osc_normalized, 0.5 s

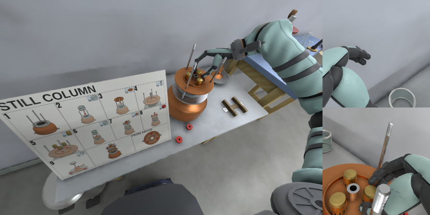R 548 -268 196, -24 51 -83, 90 44 1, 28, tips 12 19 104, 20 60 105, 5 59 104. L 551 262 337, -4 -57 -82, -100 7 0, 81, tips 13 24 94, 18 -103 95, 4 -104 97. Base. Head -14 37. Camera 251 -21 455, 52 -19 -83, -23 -97 8

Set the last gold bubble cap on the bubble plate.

[0.003, -0.017, 0.128, 0.006, -0.008, -0.027, 0.22, 0.000, 0.000, 0.000, 0.000, 0.000, 0.000, -0.002, 0.002, 0.004, 0.067, -0.033, -0.163, 0.000, 0.000, 0.000, -1.00, 0.000, 0.000, 0.000, 0.000, 0.000, 0.000, 0.000, 0.000, 0.000, 0.000, 0.000, 0.000, 0.000, 0.000]
